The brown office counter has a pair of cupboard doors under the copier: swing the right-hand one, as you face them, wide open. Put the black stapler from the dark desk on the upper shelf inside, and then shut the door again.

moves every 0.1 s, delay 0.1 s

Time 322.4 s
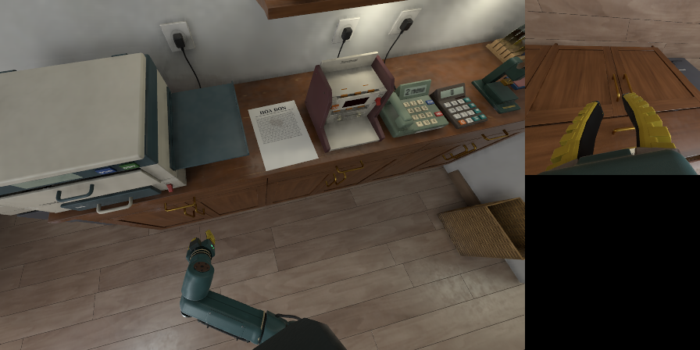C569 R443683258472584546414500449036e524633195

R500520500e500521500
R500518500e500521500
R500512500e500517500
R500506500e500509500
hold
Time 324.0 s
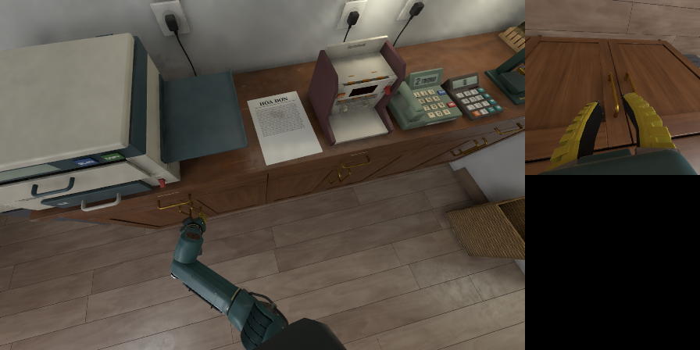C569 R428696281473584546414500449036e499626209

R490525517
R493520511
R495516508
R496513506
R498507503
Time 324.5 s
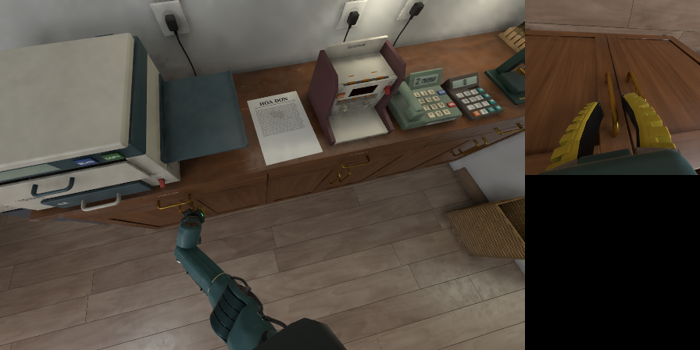C569 R424707288472584547414500449036e485617219

hold
R501501499
R500501500500500500464
hold
hold
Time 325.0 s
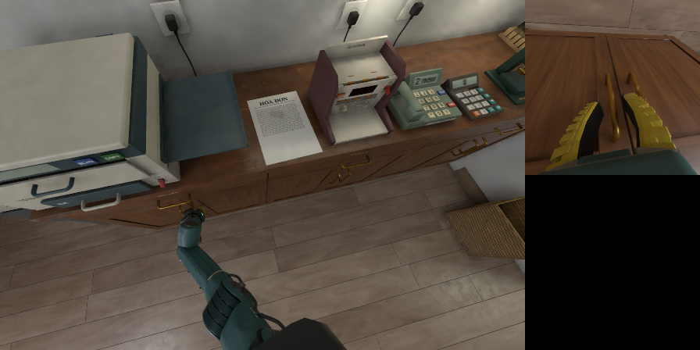C569 R424707288472584547414500449027e484616220

hold
hold
hold
hold
hold
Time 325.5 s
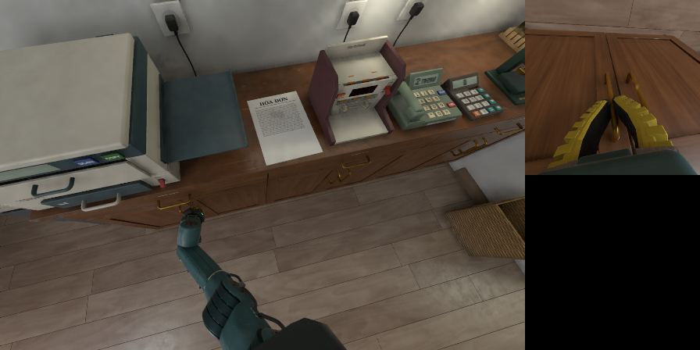C569 R423707288472584546414500449004e484616220

hold
R503500494500498500500
R506500487500497500500
R508501482500496500500
R508501481500495500500
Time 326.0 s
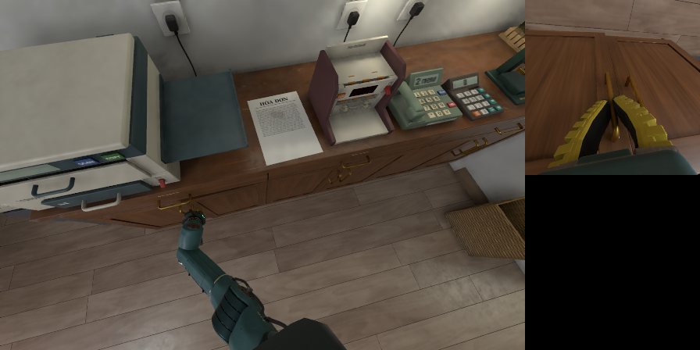C569 R425707284470584545416500445003e491622214

R511500478500493500500
R514501473500491500500
R519501468500490500500
R522501464500489500500
R525501463500488500500
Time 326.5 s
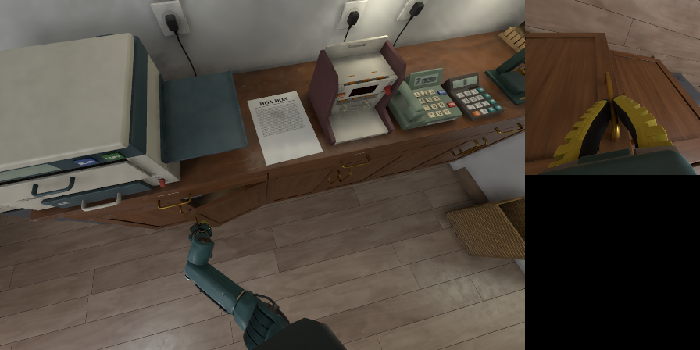C569 R434707268463584539427500432003e510631202

R527501464500487500500
R529501467500488499500
R530501468500488499500
R532501470500488500500
R533501471500488500500
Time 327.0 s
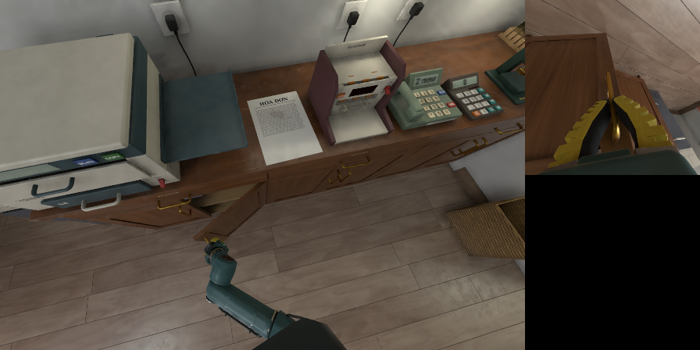C569 R450707249456585530445500416003e533632191

R534501474500488500500
R532501477499489500500
R524501483499492500500
R515501489500495500500
R506501494
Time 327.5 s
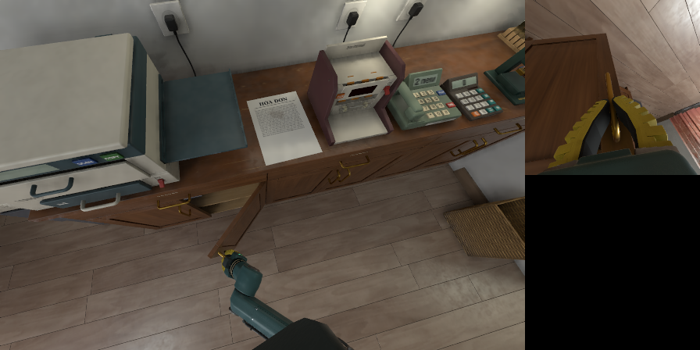C569 R465707238452585521461500408003e548628184

R501501497500499500500
hold
hold
hold
R498501500 B499500500
R498501502 B497501500
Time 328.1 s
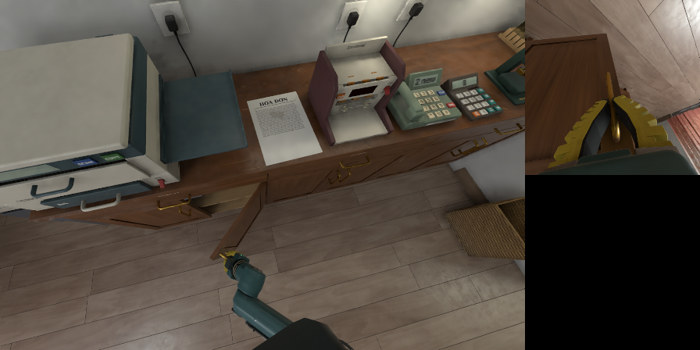C569 R466707238452585520462500408003e548628183

R498501504 B495502500
R497501505 B493502500
R497501507 B491502500
R497501509 B489502500
R496501510 B488503500
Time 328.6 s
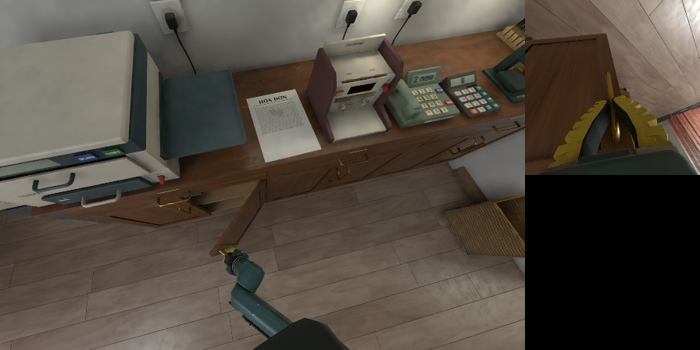C569 R465707243451585520462500408003e544629183

R497501512 B487504500
R496501513 B486504500
R496501513 B485504500
R496501513 B485504500
R496501513 B485504500
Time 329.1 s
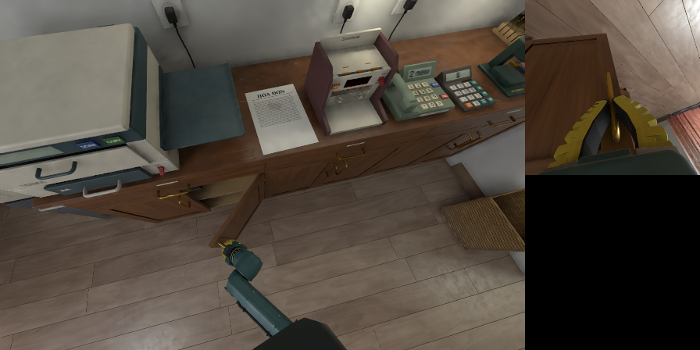C569 R463707250451585520462500408003e537631185

R496501513 B485504500
R496501512 B486504500
R496501511 B487503500
R496501511 B487503500
R497501509 B489503500
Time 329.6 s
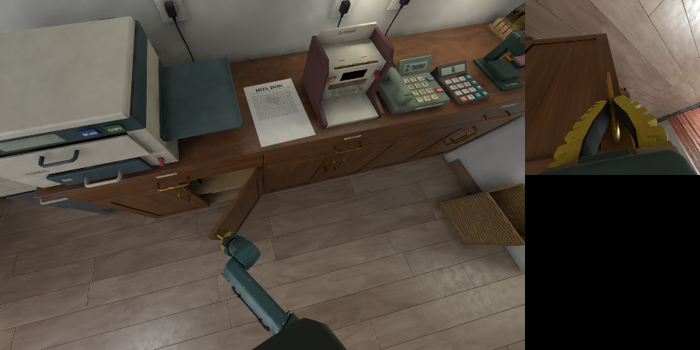C569 R461707258452585520462501408003e531632189

R497501508 B490503500
R497501506 B492502500
R497501504 B494501500
R498501501 B496501500
hold
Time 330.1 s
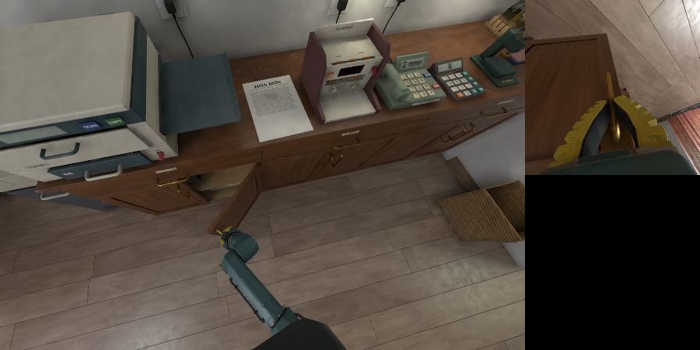C569 R460707262452585521462501408003e528632191

R499501498
hold
hold
R507500494500497500500
R517500489500494500500
R529501485499491501500
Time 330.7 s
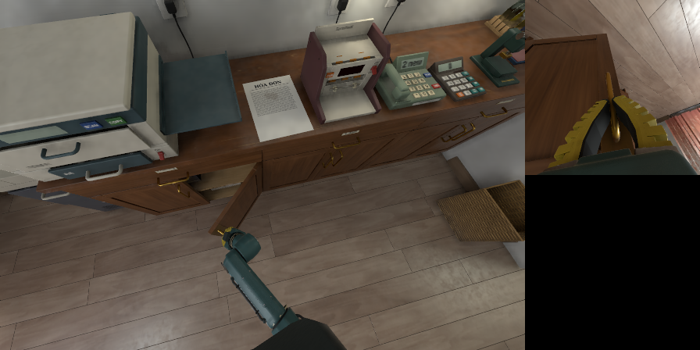C569 R464707260451585518466501406003e530632189

R538501483499489501500
R543501483500488500500
R546501485500487499500
R546501488499487499500
R546501490499487499500
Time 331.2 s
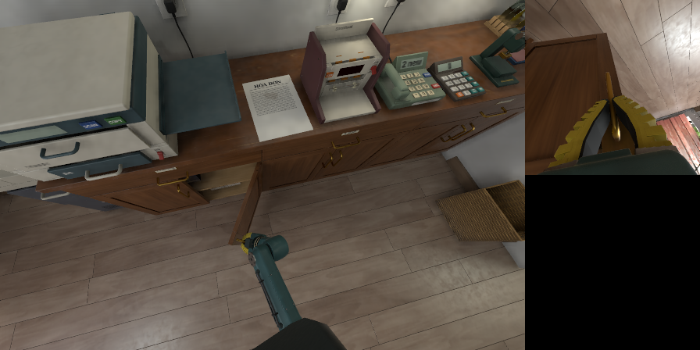C569 R488707253447585506489500401003e531630180

R548502493500487499500
R549502496500487499500
R549502499499487499500
R549502501499487499500
R548502504499487498500
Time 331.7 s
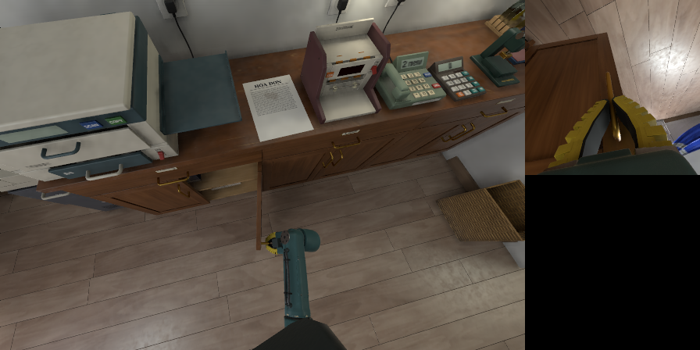C569 R514707253448585493514501401003e525632188

R546502506499487498500
R538502506499490499500
R530502505499492499500
R523502504499494499500
R520502504499495499500
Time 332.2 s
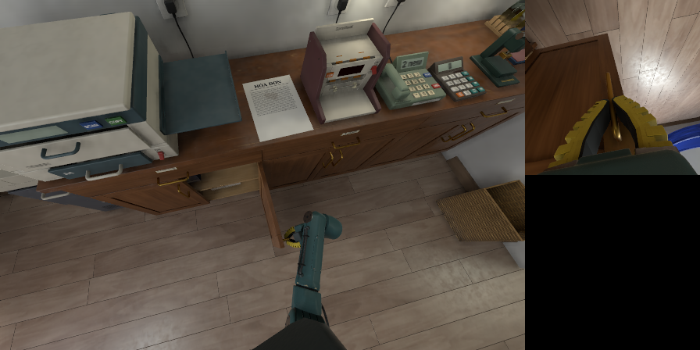C569 R533707258451586484532500405003e528631204

R520502504500495500500
R520502505500494500500
R518502504499495499500
R515502503499496499500
R509502500
